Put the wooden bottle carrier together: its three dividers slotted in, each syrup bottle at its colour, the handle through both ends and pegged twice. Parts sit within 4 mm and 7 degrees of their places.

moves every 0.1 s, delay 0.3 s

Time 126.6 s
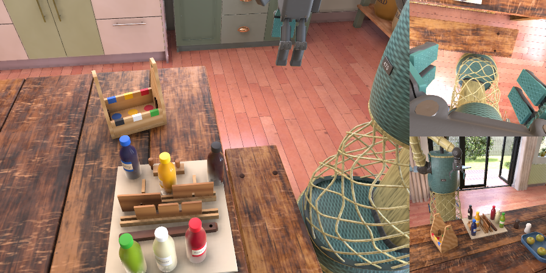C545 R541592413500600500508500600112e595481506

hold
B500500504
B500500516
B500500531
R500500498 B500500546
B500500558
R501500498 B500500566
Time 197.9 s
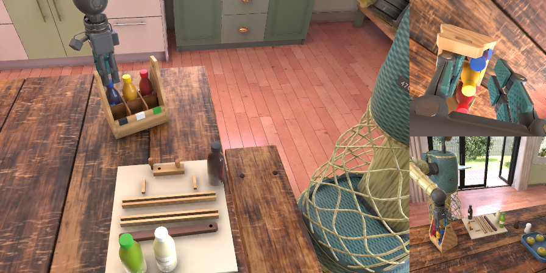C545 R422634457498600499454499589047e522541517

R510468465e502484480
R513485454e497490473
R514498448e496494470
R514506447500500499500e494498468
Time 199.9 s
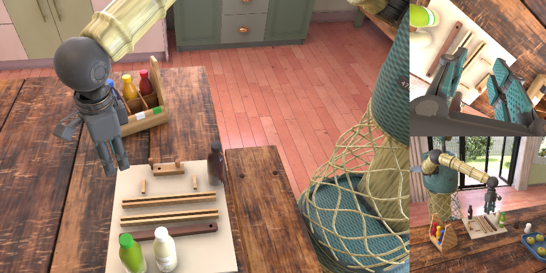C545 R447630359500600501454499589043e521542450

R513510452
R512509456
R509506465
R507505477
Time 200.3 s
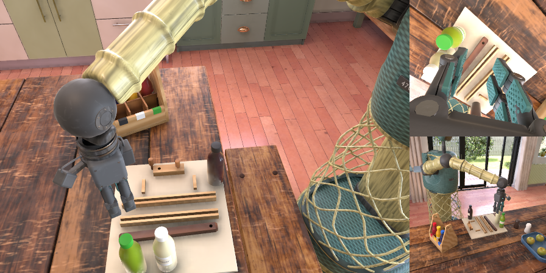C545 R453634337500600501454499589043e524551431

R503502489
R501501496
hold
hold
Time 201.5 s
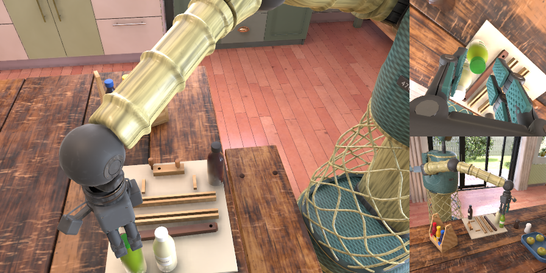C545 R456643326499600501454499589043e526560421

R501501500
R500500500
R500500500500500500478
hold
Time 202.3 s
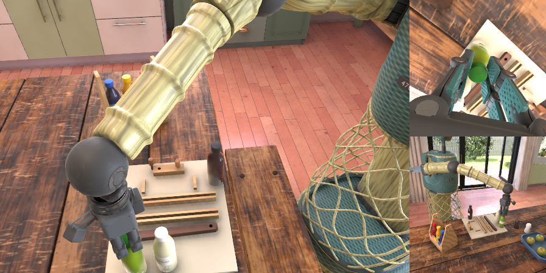C545 R456647326499600500454499589024e526561420

R500486501
R500477506
R500470513
R499474529
R498481544
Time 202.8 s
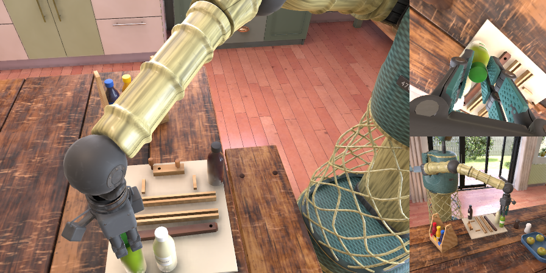C545 R456644326500600501454499589024e526558421

R497487553500500499500e489472551
R497489556e490476553
R497491555e493477551
R498490555e495478549
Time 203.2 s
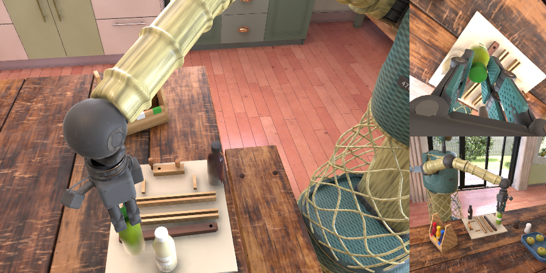C545 R456635340499600500454499589024e523545438

R498489555
R498490556
R497491556
R497490555501500499500e501488547
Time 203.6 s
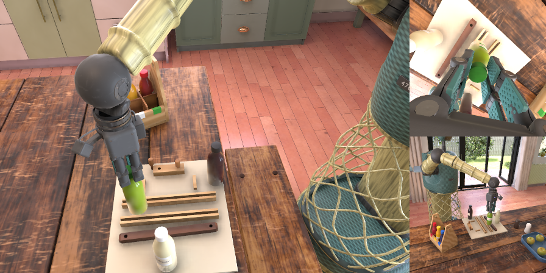C545 R455631364500600500454500589024e521536459

R497490555e502491547
R497491555e504491547
R498490555e506491546
R498489555e508492545
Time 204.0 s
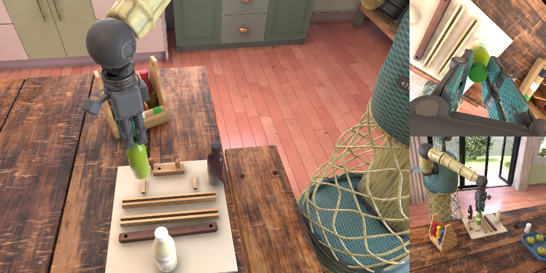C545 R454628385500600500454500589024e522530475

R498490554e509494544
R497490554e510496544
R497490555501500499500e510497543
R498490555e511499542
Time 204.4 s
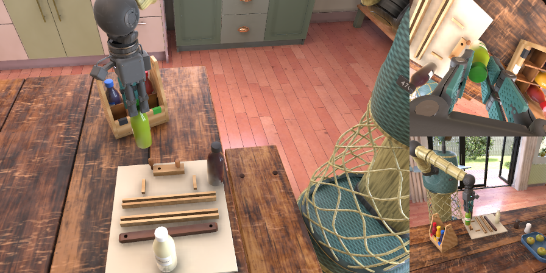C545 R453625408501600501454500589024e525527495

R498490554
R498492553
R497497548
R498504540e508508530
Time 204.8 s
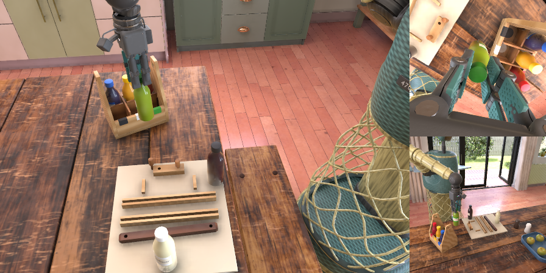C545 R452622435502600501454500589024e531525519

R499509525
R499509511
R500505502
hold
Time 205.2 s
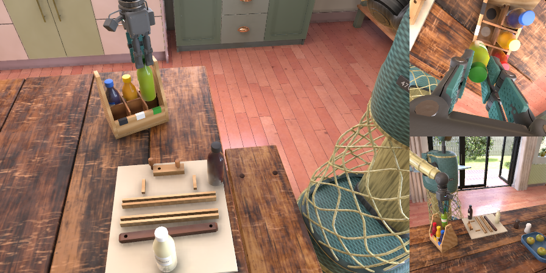C545 R451622454502600501454500589024e535528531

hold
hold
R503502500
R506506501
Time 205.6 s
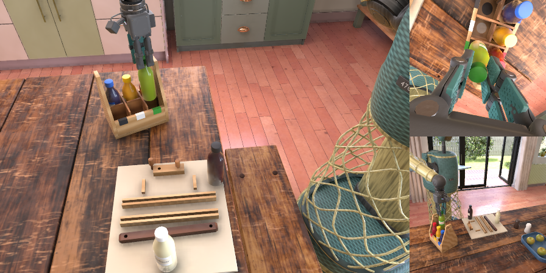C545 R451625456502600501454500589024e534528531

R506512502
R503518502
R501527500e493512501
R501531499e491514499
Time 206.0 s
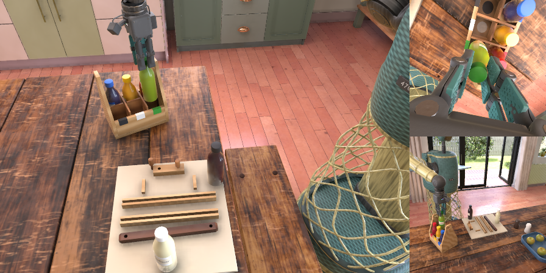C545 R452627456502600501454500589024e534529532

R501529500
R501522500
R501514499
R501509499
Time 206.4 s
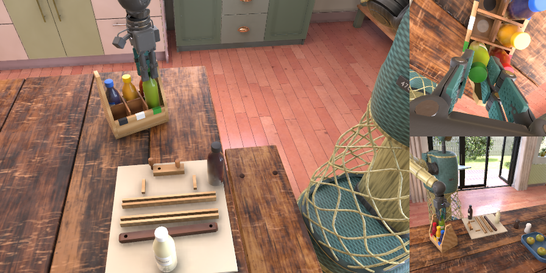C545 R453638457502600501454499589024e532533532

hold
R501500500
hold
hold
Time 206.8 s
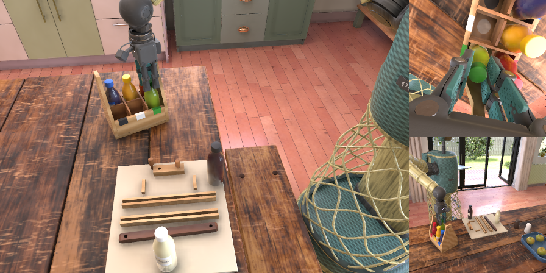C545 R453646457502600502454499589024e530535530

R500501500500500500523
hold
hold
hold
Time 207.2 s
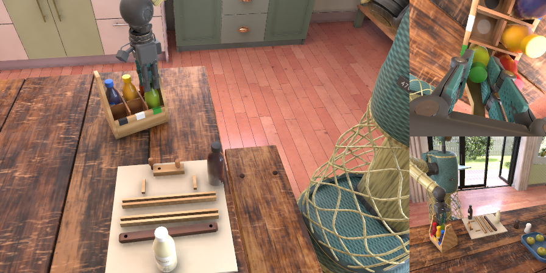C545 R453646457501600501454500589024e530535531

R501496499
R501491499
R501481498
R501471495e506491503
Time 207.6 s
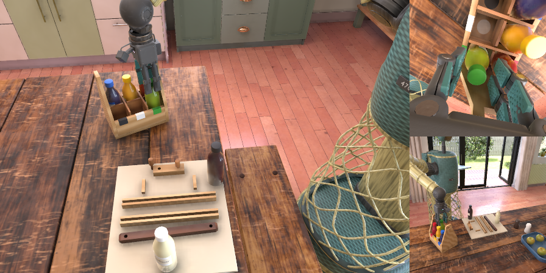C545 R453647457502600501454500589047e530535531

R503469484500500500496
R506474469
R508483455
R509493449e491493465
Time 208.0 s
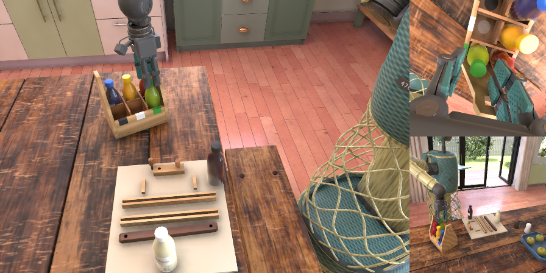C545 R453638455501600501454500589047e532532530

R510499446e490496463
R509502447e490497462
R509502446e491498461
R510502445e492499460
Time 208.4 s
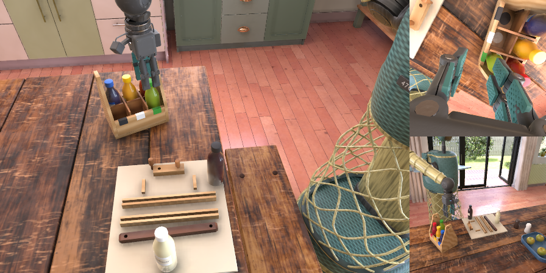C545 R456632436502600502454499589043e529527516

R511502446e494500460
R510502447499500501500e495500459
R510502446e495502459
R509502446e496503458
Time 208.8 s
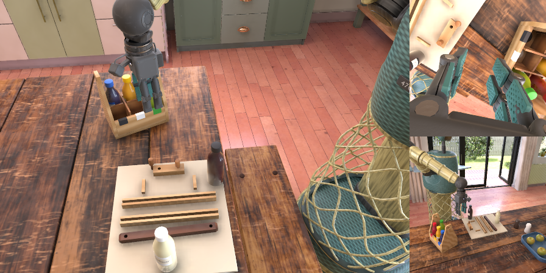C545 R460633413502600502454499589043e525527498

R509502446e497505457
R510503447e498507458
R510502447
R510503447
